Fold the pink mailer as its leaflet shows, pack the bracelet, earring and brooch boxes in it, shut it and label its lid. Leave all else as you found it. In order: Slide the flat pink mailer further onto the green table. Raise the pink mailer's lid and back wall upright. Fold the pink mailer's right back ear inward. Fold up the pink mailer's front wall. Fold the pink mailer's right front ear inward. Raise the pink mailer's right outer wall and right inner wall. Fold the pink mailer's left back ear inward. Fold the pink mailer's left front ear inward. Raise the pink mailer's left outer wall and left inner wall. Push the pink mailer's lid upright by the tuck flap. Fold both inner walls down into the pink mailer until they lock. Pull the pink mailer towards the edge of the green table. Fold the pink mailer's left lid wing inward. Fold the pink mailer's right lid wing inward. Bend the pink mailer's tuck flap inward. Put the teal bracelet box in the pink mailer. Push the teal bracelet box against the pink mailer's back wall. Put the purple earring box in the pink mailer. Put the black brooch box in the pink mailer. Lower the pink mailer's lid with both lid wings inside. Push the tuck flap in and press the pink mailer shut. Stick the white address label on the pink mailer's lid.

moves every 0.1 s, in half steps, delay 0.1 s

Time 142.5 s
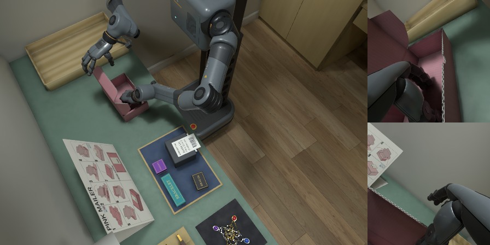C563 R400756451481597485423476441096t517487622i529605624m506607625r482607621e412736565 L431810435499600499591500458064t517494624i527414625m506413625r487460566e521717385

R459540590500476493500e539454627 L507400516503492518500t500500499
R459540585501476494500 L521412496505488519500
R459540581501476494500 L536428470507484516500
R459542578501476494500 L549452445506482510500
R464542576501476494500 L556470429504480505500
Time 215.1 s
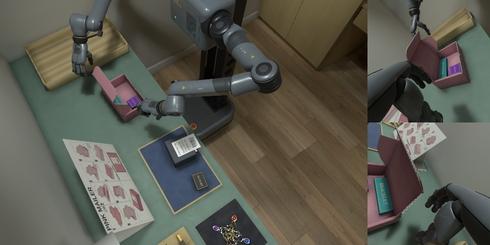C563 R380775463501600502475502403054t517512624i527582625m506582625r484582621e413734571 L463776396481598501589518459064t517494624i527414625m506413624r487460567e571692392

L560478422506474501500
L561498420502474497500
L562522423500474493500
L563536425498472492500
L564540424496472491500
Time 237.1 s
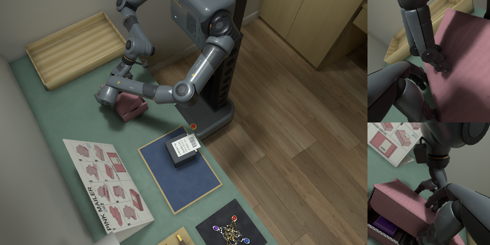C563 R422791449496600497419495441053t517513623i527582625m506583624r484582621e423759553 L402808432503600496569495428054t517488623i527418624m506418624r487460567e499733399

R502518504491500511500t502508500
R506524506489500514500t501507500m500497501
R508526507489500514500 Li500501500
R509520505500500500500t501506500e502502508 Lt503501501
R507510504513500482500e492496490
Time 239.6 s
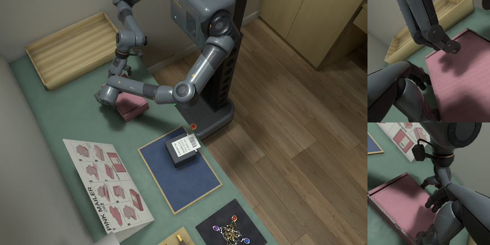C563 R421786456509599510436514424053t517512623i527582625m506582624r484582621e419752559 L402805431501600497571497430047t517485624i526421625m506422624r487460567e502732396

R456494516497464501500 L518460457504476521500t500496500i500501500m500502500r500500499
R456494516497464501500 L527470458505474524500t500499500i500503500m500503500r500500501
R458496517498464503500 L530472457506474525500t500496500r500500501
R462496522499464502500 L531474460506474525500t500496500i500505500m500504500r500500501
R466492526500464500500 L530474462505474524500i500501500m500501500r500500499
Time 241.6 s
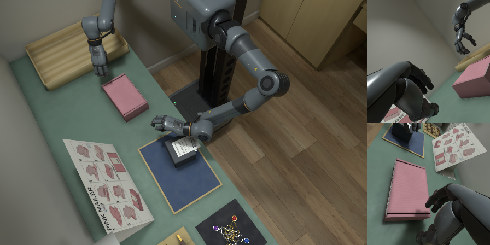C563 R399782470499599513507513401053t517512623i527582625m506582624r484582621e415734575 L475788390431570518570571492030t517476624i526430625m506430624r487460566e580703394

L602496481514486508500
L602496481513486510500
L603494479513486510500
L604494480514486508500
L603494482514486508500
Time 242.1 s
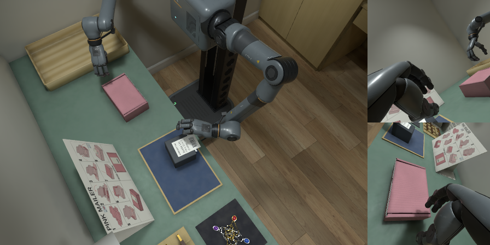C563 R399782470499599513507513401053t517512623i527582625m506582624r484582621e415734575 L503785386423562516564576511030t517476624i526430625m506430624r487460566e581693398

L603494482513486510500
L602494481513486510500
L574498485510490506500
hold
R500500500 L504502498
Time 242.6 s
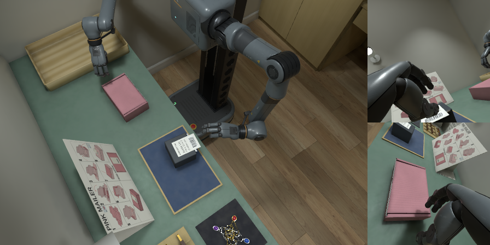C563 R400782470499599513507513401053t517512623i527582625m506582624r484582621e415734575 L526783382417554514556579526030t517476624i526430625m506430624r487460566e582693399

hold
hold
hold
L503500499
R503498499 L503500499
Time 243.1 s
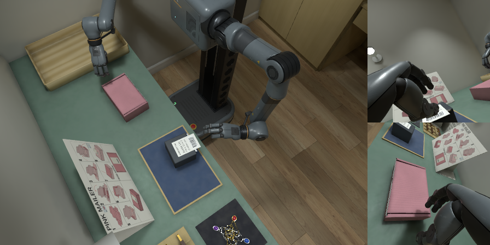C563 R400782470499599513507513401053t517512623i527582625m506582624r484582621e415734575 L526783382417554514556579526030t517476624i526430625m506430624r487460566e582693399

hold
hold
L497534498498506515500
L490568494494510529500
L481578489494512534500
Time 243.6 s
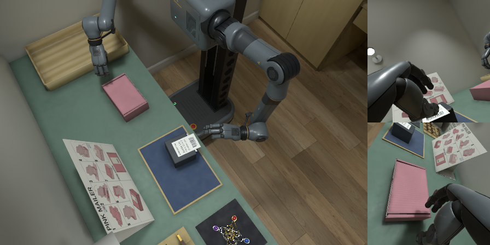C563 R400782470499599513507513401053t517512623i527582625m506582624r484582621e415734575 L525788382414548516551583523030t517476624i526430625m506430624r487460566e586707398

L473568486492510533500
L461542487493506524500
L454516484494502515500
L459502483
L470502484499498502500
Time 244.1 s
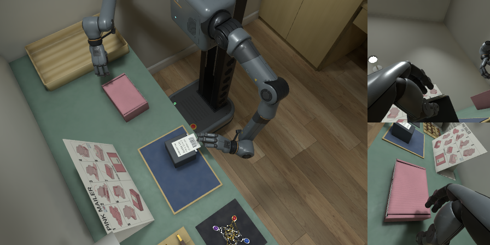C563 R400782470499599513507513401053t517512623i527582625m506582624r484582621e415734575 L515799377406528520531594515030t517476624i526430625m506430624r487460566e583730398

L484500491
L495500497
hold
hold
hold
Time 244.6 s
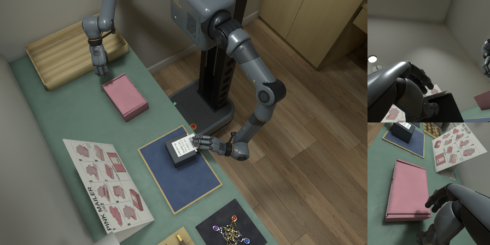C563 R400782470499599513507513401053t517512623i527582625m506582624r484582621e415734575 L512799376406528519531594515030t517476624i526430625m506430624r487460566e583731398

Lt500497500i500502500m500502500
Lt500495500i500504500m500505500
Lt500495500i500504500
Lt500495500i500505500m500505500
Lt500496500i500505500m500505500
Lt500496500i500505500m500505500
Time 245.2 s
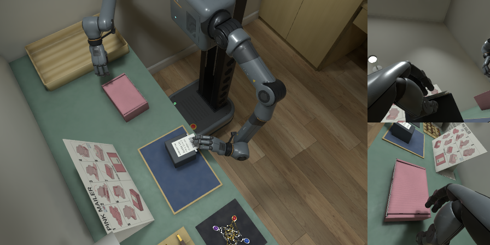C563 R400782470499599513507513401053t517512623i527582625m506582624r484582621e415734575 L512799376406528519531594515018t517470624i525436625m506436624r487460566e583731398

Lt500495500i500505500m500505500
Lt500495500i500505500m500505500
Lt500495500i500505500m500505500
Lt500495500i500505500m500501500
Lt500495500i500505500
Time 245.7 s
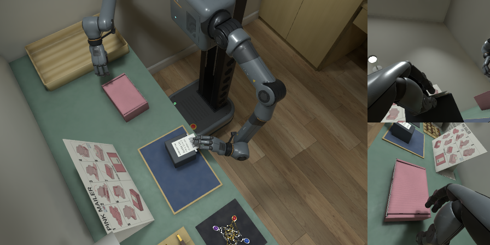C563 R400782470499599513507513401053t517512623i527582625m506582624r484582621e415734575 L512799376406528519531594515004t517463624i524443625m506442625r487460566e583731398

Lt500495500i500505500
Lt500497499i500501499m500504499
Lt501494497i500503498m500506498r500500497
hold
Lt501492498i500505499m500506498r500500497
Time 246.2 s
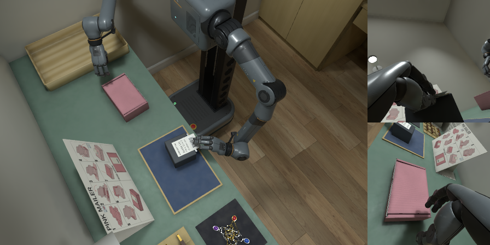C563 R400782470499599513507513401053t517512623i527582625m506582624r484582621e415734575 L512799376406528519531594515000t517460623i524446624m506443625r487460565e583731398

Lt501492498m500506498r500500497
L502498501t501490497i500505498m500507497r500500497
L502480501498500503500r500500497
L505460503495500509500m500507497r500500497
L504440505493500517500m500505498
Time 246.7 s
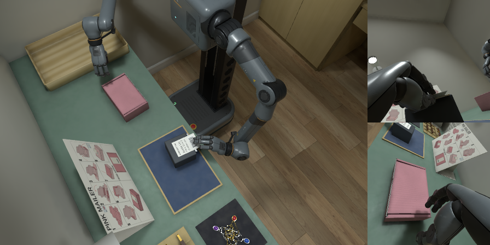C563 R400782470499599513507513401053t517512623i527582625m506582624r484582621e415734575 L512796376405526518529595513000t516459623i524447624m506445624r487460560e583728398

L498428511490500522500i500506498m500504499r500499498
L476438525490500522500
L453458540494498515500
L436478553498496508500r500499499
L428494562498494503500e491504495
